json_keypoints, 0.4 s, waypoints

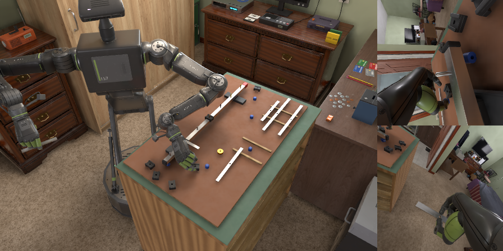R 403 -312 1011, 0 0 -100, 91 42 0, 3, tips 17 33 107, 18 58 108, 6 45 63, -10 43 55, -22 42 51. L 498 324 903, 15 70 -70, -98 20 0, 24, tips 15 -20 124, 15 -74 125, 6 -43 74, -10 -40 65, -22 -40 58. Base. Camera 1304 229 1926, -71 7 -70, 12 99 -3
{"right": {"points": [403.7, -311.8, 1131.2, 392.8, -316.8, 1011.2, 413.9, -306.9, 1011.2], "thumb": [17.0, 33.1, 106.5], "index": [18.3, 57.9, 107.7], "middle": [6.2, 44.9, 62.6], "ring": [-9.9, 42.8, 55.5], "little": [-21.9, 42.0, 50.6]}, "left": {"points": [480.8, 240.3, 987.4, 476.8, 328.2, 903.0, 519.6, 319.3, 903.0], "thumb": [15.1, -19.9, 124.0], "index": [15.3, -73.8, 125.2], "middle": [6.4, -43.4, 74.0], "ring": [-9.7, -40.4, 65.4], "little": [-21.6, -39.7, 58.2]}, "base": [0.0, 0.0, 0.000]}

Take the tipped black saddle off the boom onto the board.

{"right": {"points": [403.7, -311.3, 1131.7, 394.3, -315.6, 1011.7, 412.6, -307.1, 1011.7], "thumb": [15.9, 36.1, 104.5], "index": [19.4, 51.8, 104.3], "middle": [6.2, 44.7, 63.2], "ring": [-10.0, 43.0, 55.2], "little": [-21.6, 42.1, 50.7]}, "left": {"points": [480.9, 240.6, 1011.4, 477.0, 328.4, 926.8, 519.9, 319.5, 926.8], "thumb": [15.3, -20.3, 124.1], "index": [15.4, -73.1, 125.1], "middle": [6.4, -43.8, 73.6], "ring": [-9.7, -40.5, 65.4], "little": [-21.6, -39.7, 59.1]}}
